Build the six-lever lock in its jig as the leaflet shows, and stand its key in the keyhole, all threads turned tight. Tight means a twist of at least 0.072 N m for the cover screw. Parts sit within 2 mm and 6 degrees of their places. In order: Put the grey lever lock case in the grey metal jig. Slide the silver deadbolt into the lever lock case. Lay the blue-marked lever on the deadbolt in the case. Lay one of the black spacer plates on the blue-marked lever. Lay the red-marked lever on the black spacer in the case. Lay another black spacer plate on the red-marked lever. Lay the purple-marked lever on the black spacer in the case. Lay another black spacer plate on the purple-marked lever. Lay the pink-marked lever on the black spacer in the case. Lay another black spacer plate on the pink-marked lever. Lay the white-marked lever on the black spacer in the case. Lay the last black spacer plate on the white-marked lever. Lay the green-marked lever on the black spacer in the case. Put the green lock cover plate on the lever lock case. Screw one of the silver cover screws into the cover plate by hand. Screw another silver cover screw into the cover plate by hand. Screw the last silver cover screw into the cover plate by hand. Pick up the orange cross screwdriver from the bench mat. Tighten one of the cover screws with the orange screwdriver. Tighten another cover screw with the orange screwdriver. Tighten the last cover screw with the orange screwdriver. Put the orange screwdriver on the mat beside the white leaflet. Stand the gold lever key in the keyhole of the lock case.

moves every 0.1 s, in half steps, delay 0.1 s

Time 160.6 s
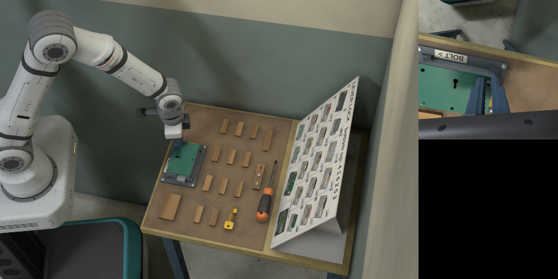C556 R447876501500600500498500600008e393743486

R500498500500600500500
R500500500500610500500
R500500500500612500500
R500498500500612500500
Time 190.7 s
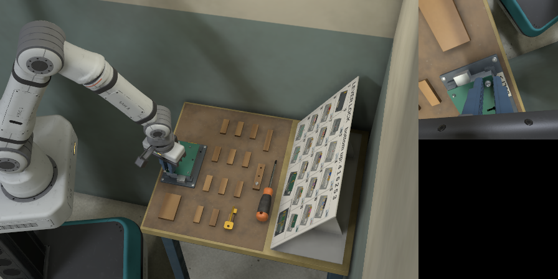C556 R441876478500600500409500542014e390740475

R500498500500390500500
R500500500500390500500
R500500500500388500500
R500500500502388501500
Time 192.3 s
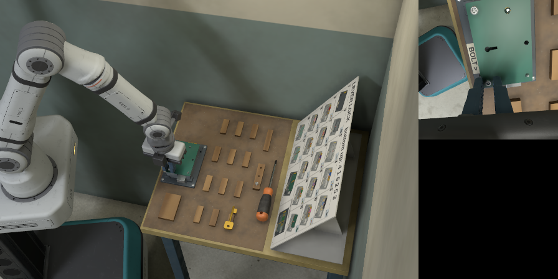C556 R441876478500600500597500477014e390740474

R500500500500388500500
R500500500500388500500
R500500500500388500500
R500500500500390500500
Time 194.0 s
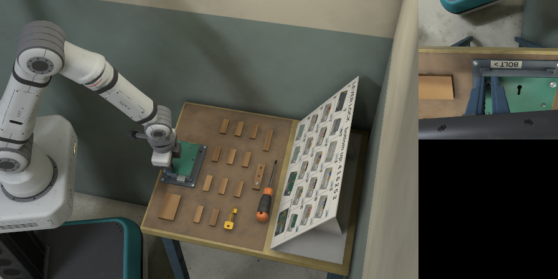C556 R441876478500600500515500599008e390740475

R501500498498602499500
R501500498498612499500
R501500498498612499500
R501500498500612500500
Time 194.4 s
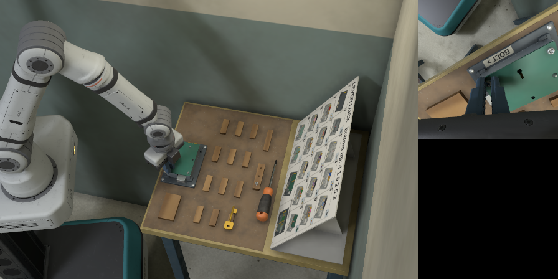C556 R441876478500600500572500570008e390740475

R500500497500612500500
R500500497499612502500
R500500497497612500500
R500500497497612500500
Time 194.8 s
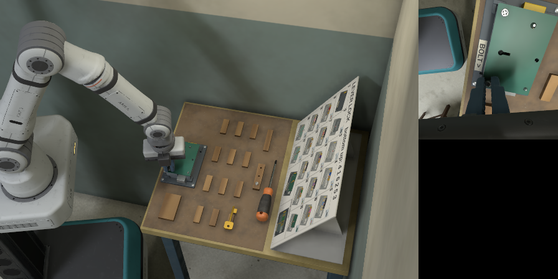C556 R441876478500600501600500494008e390740474

R500500497500612500500
R498500499500612500500
R498500499499612502500
R498500499499612502500
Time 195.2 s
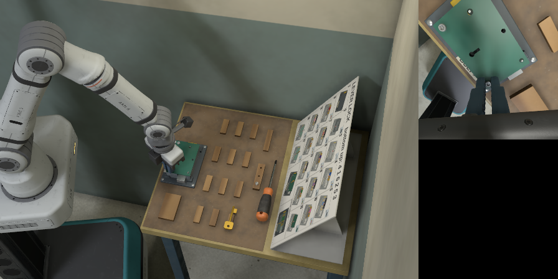C556 R441876478500600501562500422008e390740474

R498500499498612499500
R498500499498612499500
R498500499499612502500
R498500499500612503500
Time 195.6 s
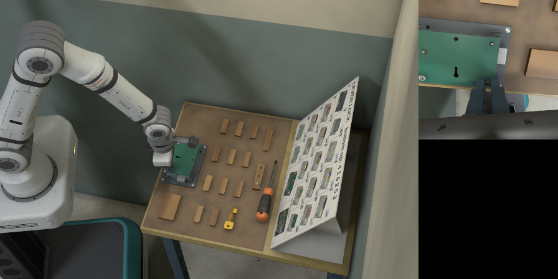C556 R441876478501600500483500401008e390740475

R498500499500612500500
R498500499498610499500
R498500499500610500500
R500500500500612500500
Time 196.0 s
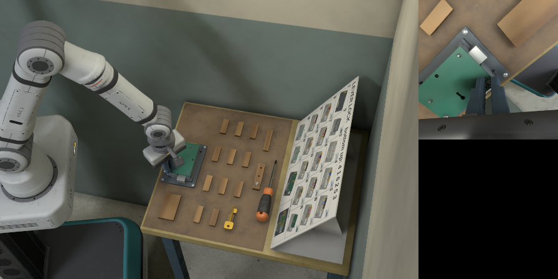C556 R441876478500600500416500446008e390740475

R500500500500612500500
R500500500500612500500
R500500500500612500500
R500500500499610502500
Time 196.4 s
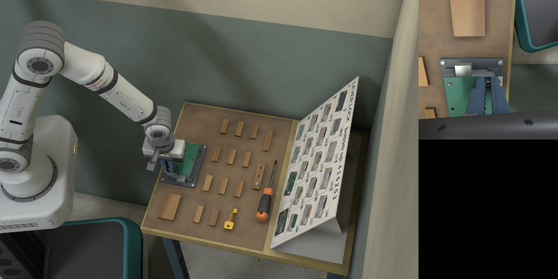C556 R441876478500600500404500527008e390740474

R500500500499610502500
R500500500498612499500
R500500500498588499500
R500500500500542500500
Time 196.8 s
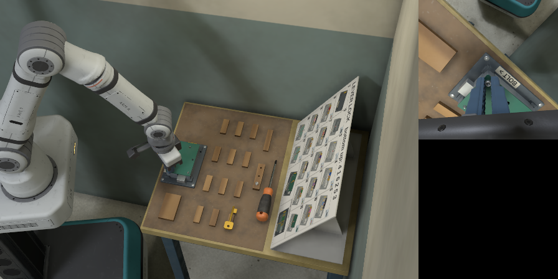C556 R441876478500600500455500589008e390740474

hold
hold
hold
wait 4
R500502500500500500506
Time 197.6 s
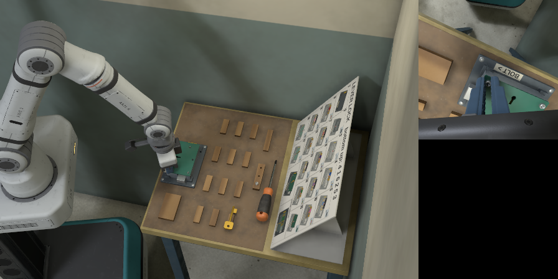C556 R441876478500600500473500596008e390740474

hold
hold
hold
R501494498500500500506
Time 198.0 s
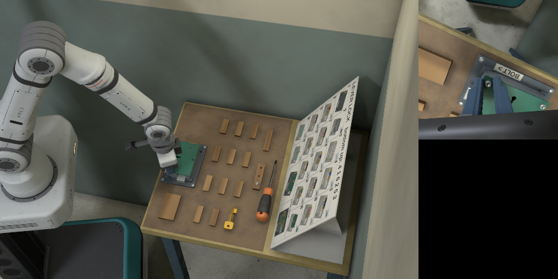C556 R441876478500600500473500596014e391740474

R503486500
R515480497500484500500
R533480494500456500500
R552486490500428500500
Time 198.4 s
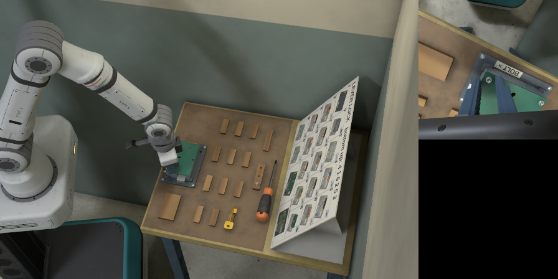C556 R443874478500600500468500595020e389739474

R557496489500408500500
R557502489500396500500
R557502489500392500500
R558502488500390500500
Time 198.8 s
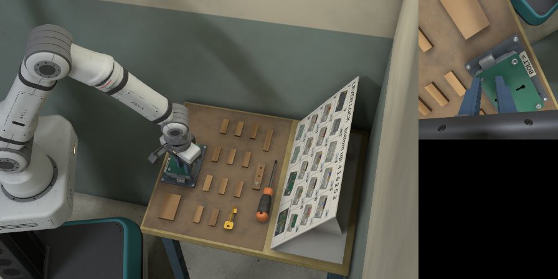C556 R454872476500600500417500557020e395742473

R558502488501390498500
R557502489503392500500
R557502489500392500500
R557504489500392500500
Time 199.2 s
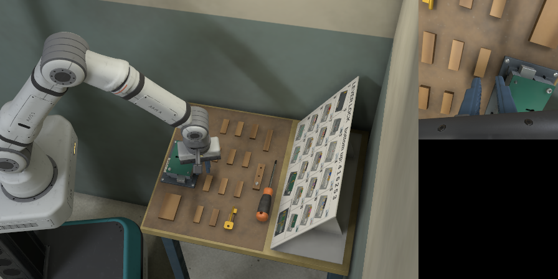C556 R467872474500600500402500478020e402748472

R557502489500392500500
R558502488501390498500
R558502488501390498500
R557504489500392500500
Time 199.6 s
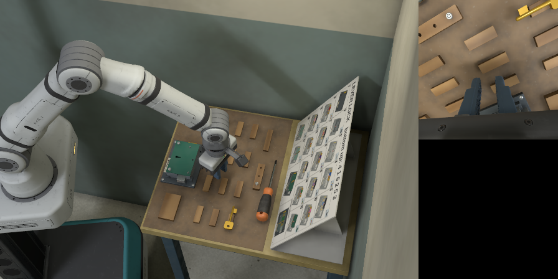C556 R480873471500600500449500414020e410754471

R557502489500392500500
R557502489500392500500
R557502489501390498500
R552502490501390498500
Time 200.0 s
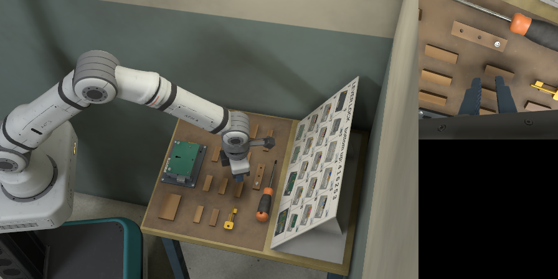C556 R492874469500600500527500404020e417761470

R543502491500392500500
R533502494500402500500
R521502496501418498500
R510500498501444498500
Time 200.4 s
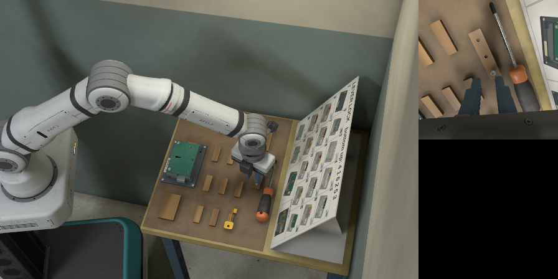C556 R502874467499600500588501452020e423768469

R504498498
hold
R500500500498500499500
hold
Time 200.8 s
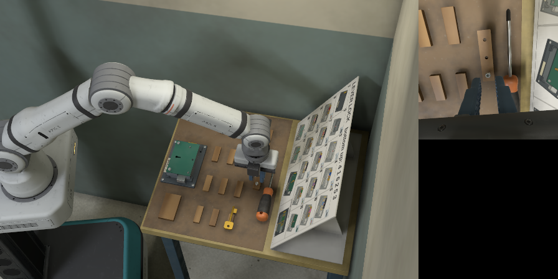C556 R504874467500600500597500475020e423769469

R499498502500500500500
R500504500
R500514500
R498522499
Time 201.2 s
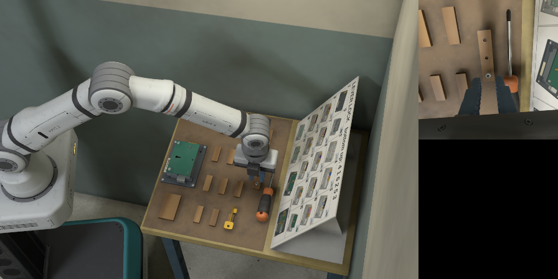C556 R504874467500600500597500475020e423769469

R498528499
R498526499
R500518500
R500510500
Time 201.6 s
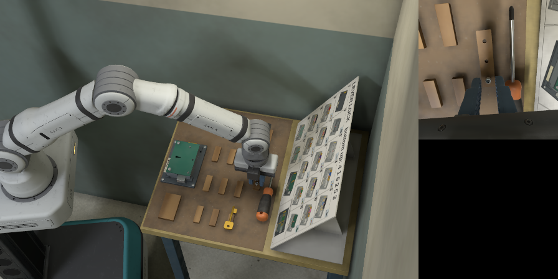C556 R504880467500600500597500475020e425772469

R500506500
hold
hold
R497500500500500500480
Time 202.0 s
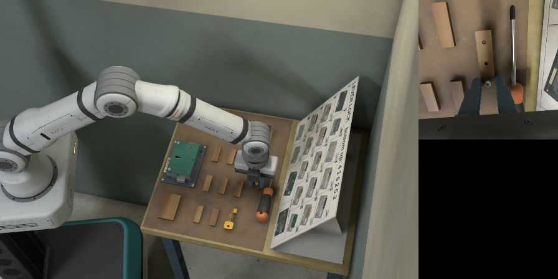C556 R504882467500600500597500475020e426773469

hold
R500498500
hold
R500500500
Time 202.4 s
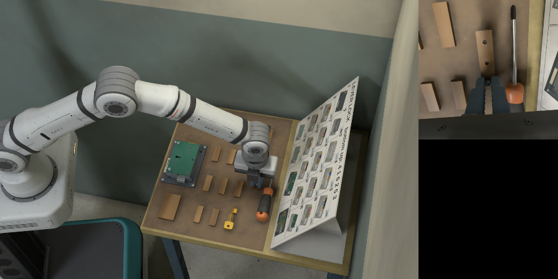C556 R503882467500600500597500475008e425773469

hold
R500498500
R500492500
R500482500
R500464500
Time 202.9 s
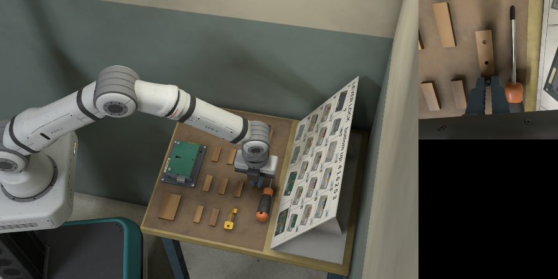C556 R503881467500600500597500475008e425772469

R493450502
R467452512
R437464527
R417480536
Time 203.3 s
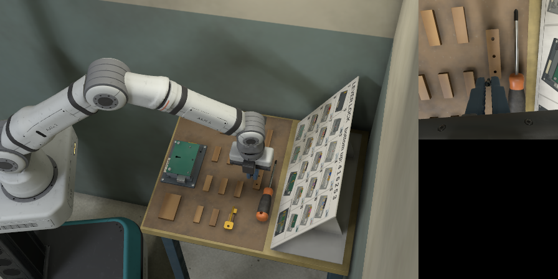C556 R499872469500600500597500475008e421766470

R409494540
R406502540
R406502540
R406502540
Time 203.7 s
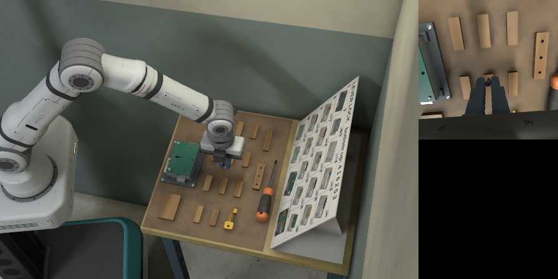C556 R479870477501600500597499475008e409753473

R410502538
R427502531
R446500523
R466500514
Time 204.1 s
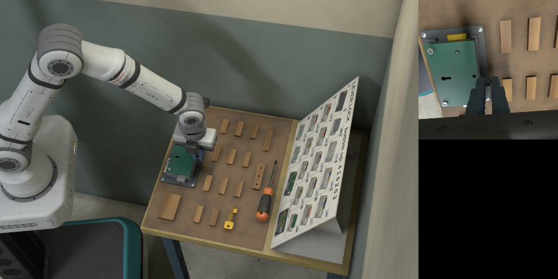C556 R462871484501600500597499475008e399745477

R481500508
R492500504
hold
hold
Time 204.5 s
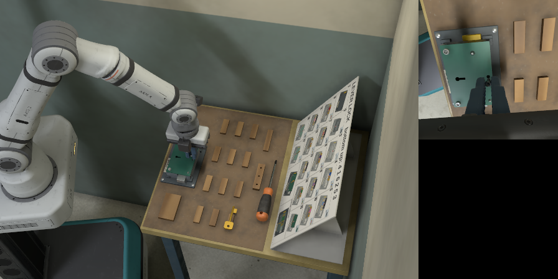C556 R458871486500600500597500475008e396743478

hold
R500504500
R498508499
R498512499
R498514499
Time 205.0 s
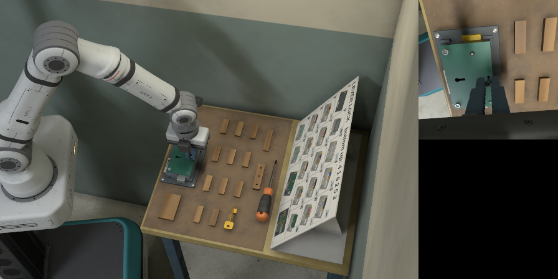C556 R458872486500600500597500475008e397744478

R498514499
R498508499
R500504500
hold
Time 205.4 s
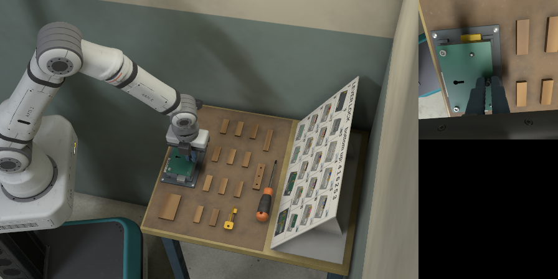C556 R457875486500600500597500475008e398745478

R500500500
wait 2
R500504500
R500506500
R500506500
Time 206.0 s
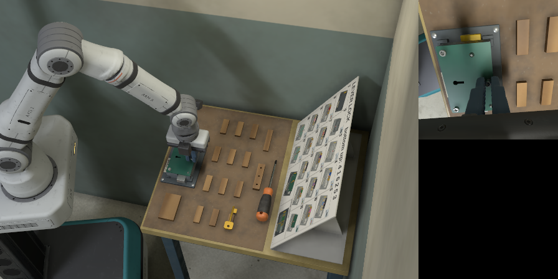C556 R457875486500600500597500475008e399745478

R500504500500508500500
R497502500500546500500
R497502500500586500500
R498502499500606500500
